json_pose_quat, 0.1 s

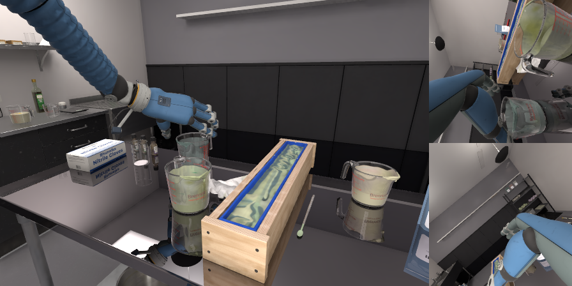R 661 -480 1337, 56 79 -26, 83 -55 11, 154, tips 26 -17 196, 37 167 198, 7 168 200, -22 168 194. L 1013 159 1059, 74 13 -67, -27 95 -12, 154, tips 27 17 196, 37 -167 198, 7 -168 200, -22 -169 194. Camera 266 -333 1315, 84 44 -32, 45 -89 -2
{"right": {"position": [0.661, -0.480, 1.337], "rotation": [0.247, -0.685, -0.402, -0.554], "gripper": 0.154, "thumb": [0.026, -0.017, 0.196], "index": [0.037, 0.167, 0.198], "middle": [0.007, 0.168, 0.200], "ring": [-0.022, 0.168, 0.194]}, "left": {"position": [1.013, 0.159, 1.059], "rotation": [0.409, -0.151, 0.900, 0.002], "gripper": 0.154, "thumb": [0.027, 0.017, 0.196], "index": [0.037, -0.167, 0.198], "middle": [0.007, -0.168, 0.200], "ring": [-0.022, -0.169, 0.194]}}

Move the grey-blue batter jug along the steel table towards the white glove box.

{"right": {"rotation": [0.247, -0.685, -0.403, -0.554], "index": [0.037, 0.167, 0.199]}, "left": {"position": [1.014, 0.159, 1.028], "rotation": [0.410, -0.151, 0.900, 0.001], "thumb": [0.026, 0.017, 0.196]}}
